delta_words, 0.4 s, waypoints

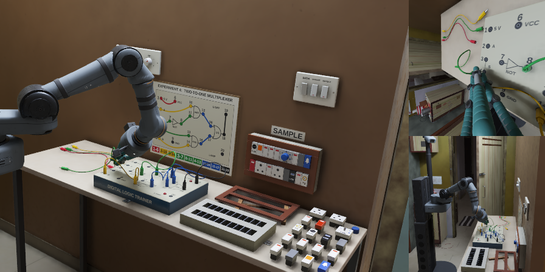R -290 583 1587, -50 64 58, 86 38 33, 15. Base. Camera 682, 2 28 96, 100 -7 0

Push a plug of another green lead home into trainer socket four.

R left 3 down 9 near 2 tipleft 1 close 15 B500500500
